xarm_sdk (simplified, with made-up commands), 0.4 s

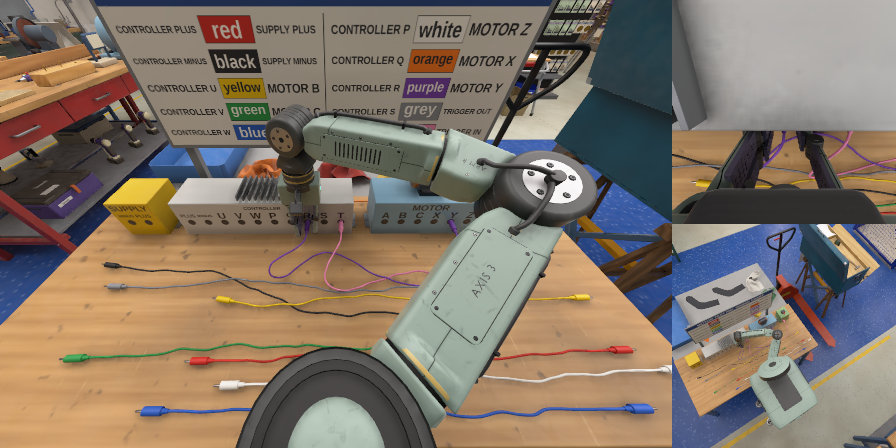R 628 76 63, 2 0 -100, 1 -100 0, 28. Base. Head 0 46. Camera 236 0 478, 69 0 -72, 0 -100 0
arm.set_servo_cartesian([627.8, 76.2, 63.0, 179.7, -1.3, 0.5])
arm.set_gripper_position(197)
base.move(0.0, 0.0, 0.0)
head.move(0.1, 46.2)

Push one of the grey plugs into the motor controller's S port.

arm.set_servo_cartesian([603.4, 100.5, 103.0, 179.8, -1.4, 6.5])
base.move(0.1, 0.0, 0.0)
head.move(0.3, 46.2)
